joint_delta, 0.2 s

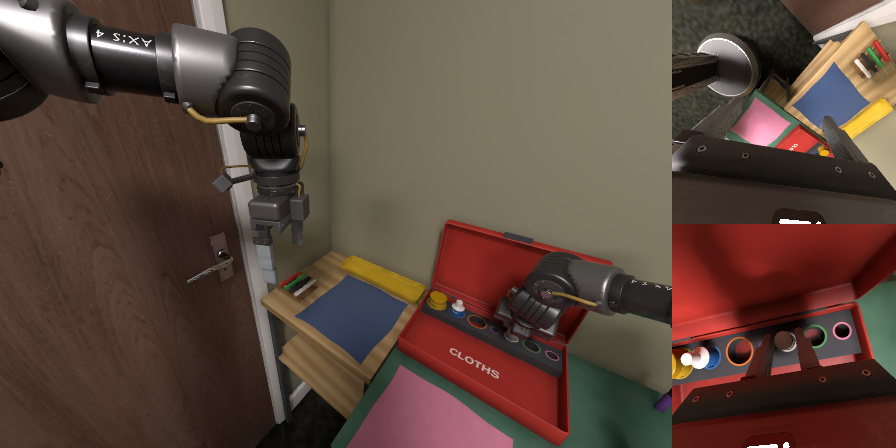R joints 97 31 -115 81 -61 -25 -15, 702 -341 73, 52 -25 -82, -43 -90 0, 30. L joints 144 20 -123 102 -69 47 75, 484 191 363, 0 0 -100, 100 0 0, 110. Torso joints 686. Base. Camera 140 20 612, 87 20 -45, 22 -98 0

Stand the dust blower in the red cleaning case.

R515506507530476497522509 L501501501501500500501500 B500500500
